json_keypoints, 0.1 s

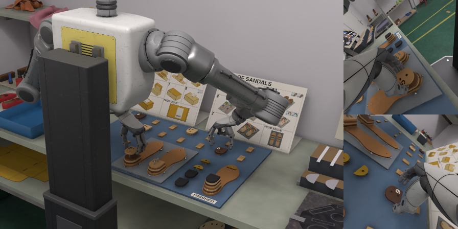R 564 -194 49, 0 0 -100, 0 100 0, 67, tips 12 9 134, 26 92 135, 7 92 136, -11 43 71. L 267 62 80, 0 0 -100, -1 100 0, 44, tips 13 -19 134, 26 -79 135, 7 -80 135, -11 -47 60. Base. Camera -1089 -947 989, 78 48 -41, 53 -85 3
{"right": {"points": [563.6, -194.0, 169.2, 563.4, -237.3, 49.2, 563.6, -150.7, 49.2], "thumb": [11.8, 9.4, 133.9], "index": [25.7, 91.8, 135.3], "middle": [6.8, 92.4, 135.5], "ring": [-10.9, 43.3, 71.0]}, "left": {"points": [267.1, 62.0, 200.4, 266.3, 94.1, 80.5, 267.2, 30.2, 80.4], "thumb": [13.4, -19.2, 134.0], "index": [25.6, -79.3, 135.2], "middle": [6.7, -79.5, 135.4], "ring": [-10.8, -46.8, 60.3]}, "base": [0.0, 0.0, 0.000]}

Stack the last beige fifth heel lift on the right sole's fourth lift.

{"right": {"points": [563.7, -194.1, 169.1, 563.5, -237.3, 49.1, 563.7, -151.0, 49.1], "thumb": [12.0, 8.7, 133.2], "index": [25.7, 91.6, 135.2], "middle": [6.8, 93.0, 135.5], "ring": [-10.9, 43.0, 71.0]}, "left": {"points": [266.9, 63.0, 195.9, 266.8, 86.9, 75.8, 267.4, 38.0, 76.0], "thumb": [14.5, -41.6, 129.9], "index": [24.5, -68.7, 133.2], "middle": [6.0, -67.8, 132.2], "ring": [-10.8, -46.9, 60.3]}, "base": [0.0, 0.1, 0.000]}
